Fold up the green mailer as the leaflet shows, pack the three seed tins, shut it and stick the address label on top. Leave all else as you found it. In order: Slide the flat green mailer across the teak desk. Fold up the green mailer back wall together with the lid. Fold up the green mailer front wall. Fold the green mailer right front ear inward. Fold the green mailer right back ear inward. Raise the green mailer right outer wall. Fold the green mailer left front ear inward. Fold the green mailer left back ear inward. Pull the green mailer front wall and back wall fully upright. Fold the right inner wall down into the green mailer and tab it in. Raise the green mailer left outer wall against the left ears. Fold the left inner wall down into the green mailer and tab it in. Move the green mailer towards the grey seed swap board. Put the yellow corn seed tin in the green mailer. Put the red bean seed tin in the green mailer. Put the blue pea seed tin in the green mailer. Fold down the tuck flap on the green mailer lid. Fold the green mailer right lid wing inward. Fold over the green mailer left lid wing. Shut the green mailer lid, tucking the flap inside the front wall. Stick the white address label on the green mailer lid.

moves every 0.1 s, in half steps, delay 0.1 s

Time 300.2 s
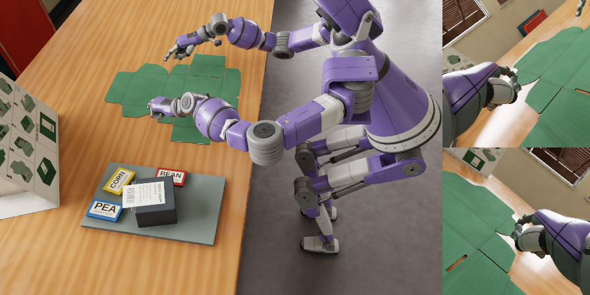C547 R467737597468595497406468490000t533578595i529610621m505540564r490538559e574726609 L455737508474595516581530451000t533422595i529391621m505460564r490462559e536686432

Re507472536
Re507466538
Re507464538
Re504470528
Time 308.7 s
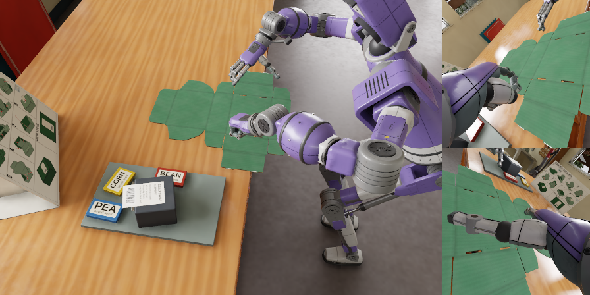C547 R535729556492599493427489433096t615513568i527643597m505619615r485611609e612707618 L524720467494599508563510423000t533422595i529391622m505460564r490462559e590661390

Rt504505490m500505500r500505500
Rt503506490m500505500r500504500 L502500496
Rt502506490m500505499r500504500 L503500488498498500500
Rt502505491m500505499r500504500 L506502475498496498500
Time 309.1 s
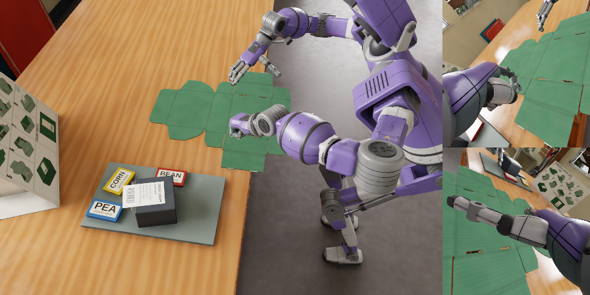C547 R535729556492599493427489433096t621520553i527643597m504626615r485617609e612707618 L524720466494599508563510423000t533422595i529391622m505460564r490462559e591661390

Rm500505499r499504500 L509502465496494498500e529508484
Rm500505499r499505499 L514504455496492498500e535510483
Rm500505499r499505499 L520506452496492496500e539522481
Rm500505499r500505499 L526512450496490494500e543534481
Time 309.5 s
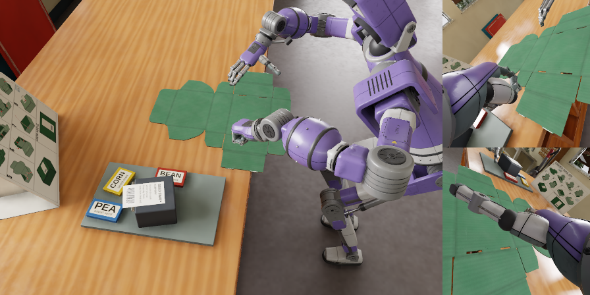C547 R535729556492599493427489433096t623524544i527643597m504634613r484624609e612707618 L526721458494600505567507426000t533422595i529391622m505460564r490462559e599665385

Rm500505499r500505499 L531518455498492494500e547544482
Rm500505498r500505498 L535520465500494494500e541556485
Rm500505497r500505498 L538524479501498492500e541562489
Rm500505497r500505497e500502500 L540526495503500490500e530572496
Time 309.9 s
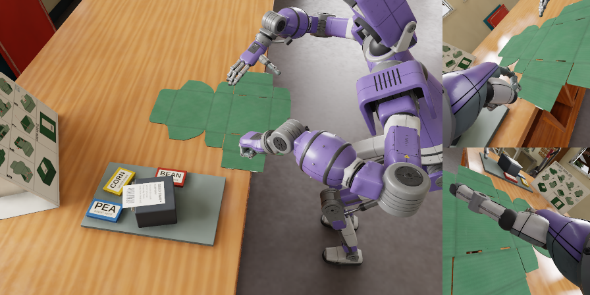C547 R535729556492599493427489433096t623525544i527643597m504641611r484631607e612707618 L534725449498600504571504430000t533422595i529391622m505460564r490462559e609677381

Rm500505497r500505497 L539528515505506492500e520582502
Rm500504498r499505497 L537524535508512493500e503586514
Rm500504497 L536522551508516493500e492588521
Rm500504497r499504498 L531514566506520496500e476586530
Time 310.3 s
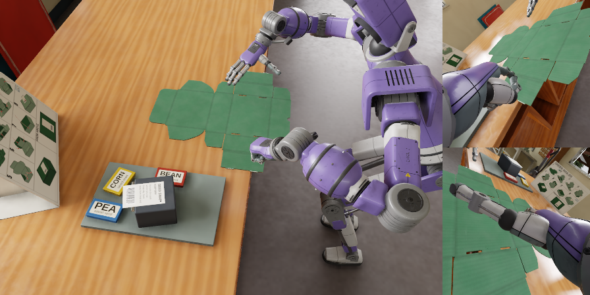C547 R535729556492599493427489433096t623525544i527643597m504647607r483637603e612707618 L542730452504600508568503427000t533422595i529391622m505460564r490462559e611691383

Rm500504497r500504497 L528508576506526500500e465582539
Rm500504497r500504496 L527500582506530502500e455572546
Rm500503498r500504496 L525494582504530504500e448562548
L524488580500530506500e442550551
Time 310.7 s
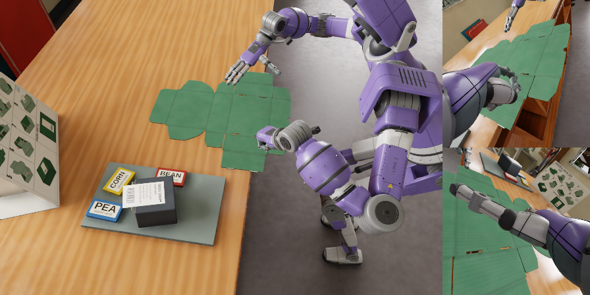C547 R535729556492599493427489433096t623525544i527643597m504652603r483642600e612707618 L548732468507599511553506416000t533422595i529391622m505460564r490462559e604709391

Rr500501499 L524484574499530508500e442538551
Rm500501499 L521480565499528510500e448526548
Rm500501498 L521482557499526508500e451520546
L518484545497522508500
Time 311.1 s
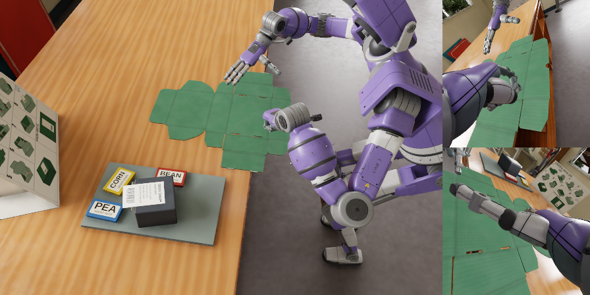C547 R535729556492599493427489433096t623525544i527643597m504654602r482645597e612707618 L553728484503600509533507406000t533422595i529391622m505460564r490462559e592718402

Rm500502497 L513488533496516506500
Rm500504495 L508492523498510504500
L505496512500506502500
hold
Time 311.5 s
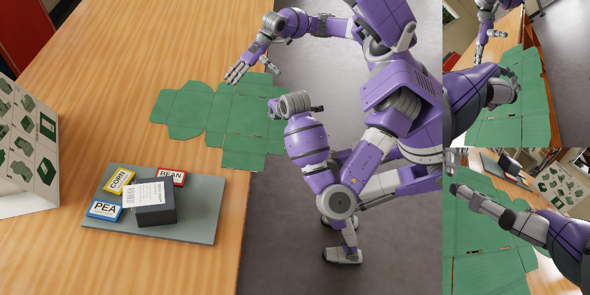C547 R535729556492599493427489433096t623525544i527643597m504654602r482645597e612707618 L556726492499600506520506402000t533422595i529391622m505460564r490462559e584719409

Rm500500499
Rm500499501
Rm500500499
R489502509498504502500m500503496
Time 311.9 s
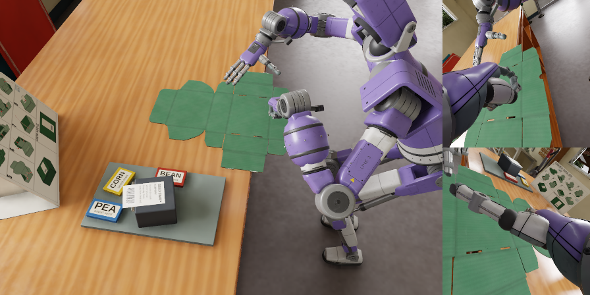C547 R535729556492599493427489433096t623525544i527643597m504654602r482645597e612707618 L557725492499600507519507402000t533422595i529391622m505460564r490462559e584719409

R456512532492514507500 L500506500
R428520554489522509500m500503496 L500512500
R415522563487524511500m500501498 L498514500
R413522563487526513500 L498514500
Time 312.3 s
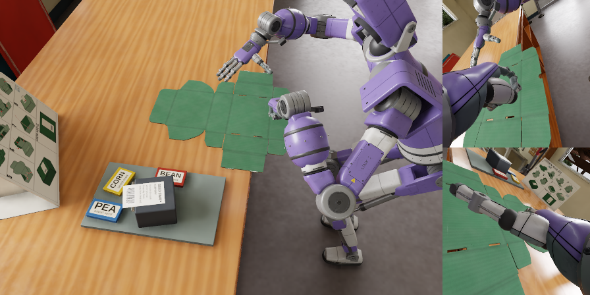C547 R524731564486598488420482443096t623525544i527643597m504655600r482645597e612710617 L557727492499600507519507402000t533422595i529391622m505460564r490462559e585720409

R415524561487526513500m500502498 L500514500
R413522563487526513500m500503496 L500514500500498502500
R415522563487526513500m500502497 L500512500
R415522561487526513500m500498502 L500512500
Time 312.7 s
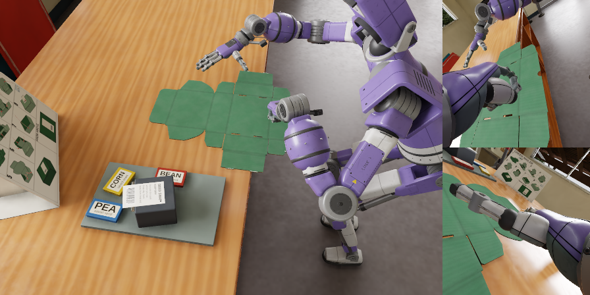C547 R505736578475595481413469461096t623525544i527643597m504656599r482645597e607714612 L556730492498600507520507402000t533422595i529391622m505460564r490462559e587721408

R415522561487528515500 L500512500
R415522561487528515500 L500514500
R413522561487528513500m500499501 L500514500
R424520552491524511500 L500512500
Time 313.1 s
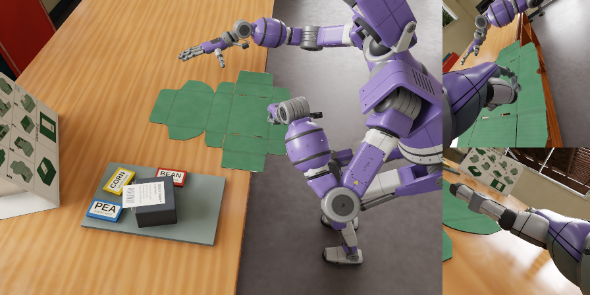C547 R486741591462590478411458483096t623525544i527643597m504654601r482645597e597715603 L557733492498600507519507402000t533422595i529391622m505460564r490462559e589722408

R456512530
R487502509500504504500
R498498502500502502500
R500500500
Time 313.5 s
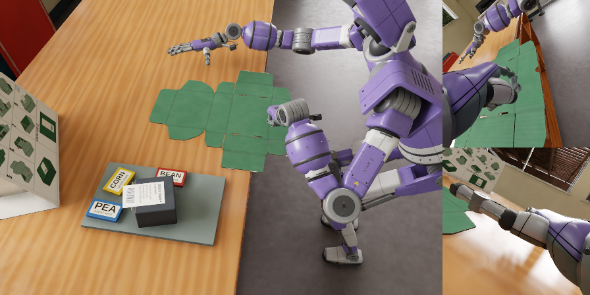C547 R478743597457588478411454491096t623525544i527643597m504653602r482645597e592715600 L556734492498600507520507402000t533422595i529391622m505460564r490462559e589722407

hold
hold
R500510498 L504528500
R502522498 L506554500
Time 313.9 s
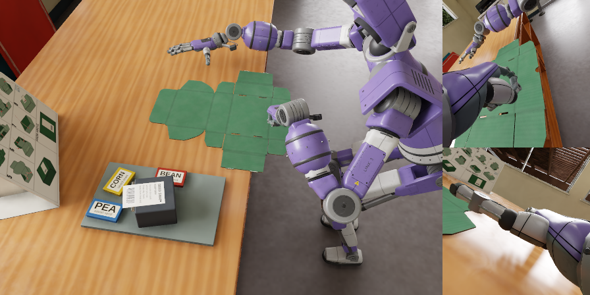C547 R478743597457587478411454492096t623525544i527643597m504653602r482645597e593715600 L556735492498600507520507402000t533422595i529391621m505460564r490462559e591723407

R502526496 L504546498
R502524498 L502526498
R502526498 L502518500
R502526498 L500520500
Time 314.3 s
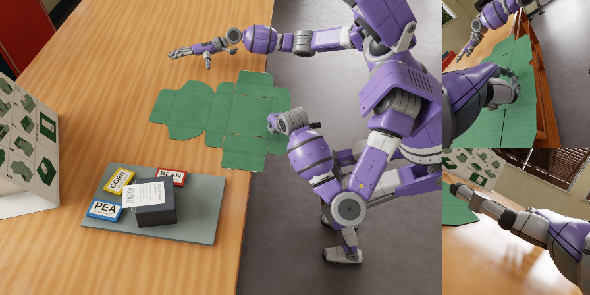C547 R478748596457587478412454492096t623525544i527643597m504653602r482645597e593717598 L557743492498600507520507402000t533422595i529390621m505460564r490462559e594725406

R502526498 L500520500
R501522492 L500518500
R497514466e502506496
R491506441 L500504500
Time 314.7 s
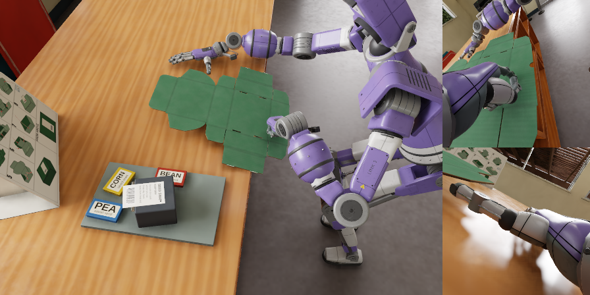C547 R479754595457587478411454492096t623525544i527643597m504653602r482645597e593719597 L557747492498600507520507402000t533422595i529390621m505460564r490462559e597726406

R488500429
R490500431 L500498500
R495500456 L500484500
L500468500
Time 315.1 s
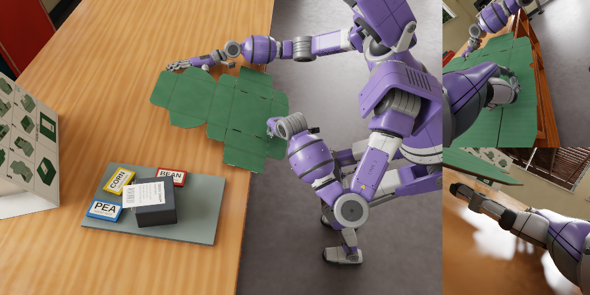C547 R476754581457588478411454492096t623525544i527643597m504653602r482645597e592720594 L557747492498600507520507402000t533422595i529390621m505460564r490462559e597726406

Rt500500499 L496462502500498500500
Rt499500498 L488464505502494500500
R500500500t498503499 L467476509504484500500
Rt498505498 L447488516506472502500e482516529
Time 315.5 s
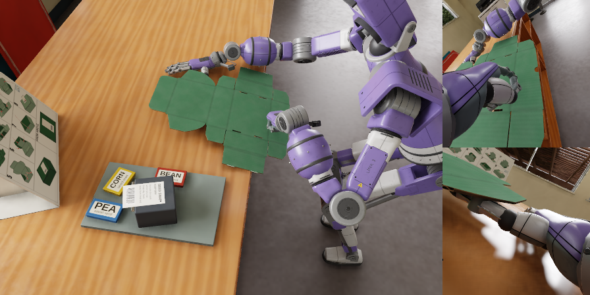C547 R476754579457587478411454492096t622525544i527643597m504653602r482645597e592721593 L556740493498600507522508403000t533422595i529390621m505460564r490462559e593724407

R500500500t499506499 L437494519506468504500e483522535
Rt501501497 L437498519506466504500
Rt502497495 L447512516504472502500
Rt502496494 L459526511504478502500
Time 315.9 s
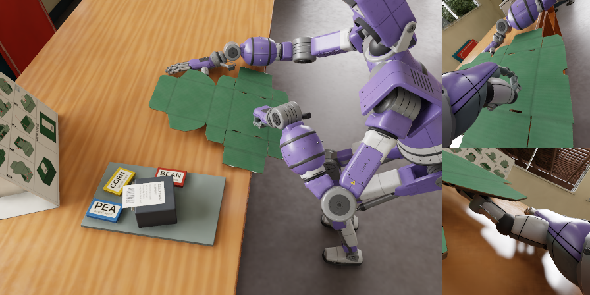C547 R476754579457587478412454492096t621529542i527643597m504653602r482645597e592721593 L544738497495599511543512410000t533422595i529390621m505460564r490462559e589728413

Rt501498495 L478528506
Rt501500496 L496524500
L502522498
Rt500502497 L504526496
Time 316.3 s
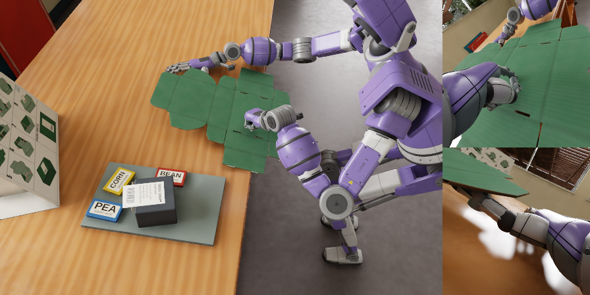C547 R476754579457588478411454492096t623526537i527643597m504653602r482645597e592721593 L538743498493599513551515415000t533422595i529390621m505460564r490462559e590731416

L504530496
L504532496
Rt500503497 L502528496
Rt500504498 L502524498i500505502
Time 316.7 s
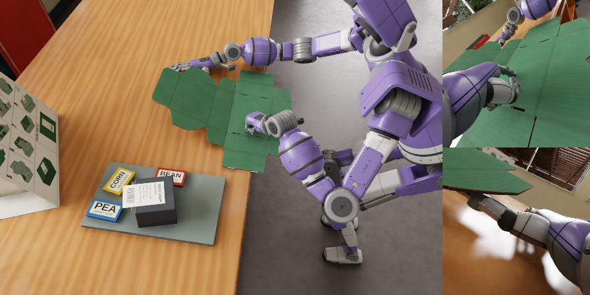C547 R476754579456587479412454492096t623526539i527643597m504653602r482645597e592721593 L538746498491598516551518416000t533422595i529384619m505460564r490462559e594732414

Rt500503497 Li500506503
Rt500502497 Li500507503
R500496498 L502520500490498497500i500509504
R505480486500492498500 L504522502492492497500i500510504
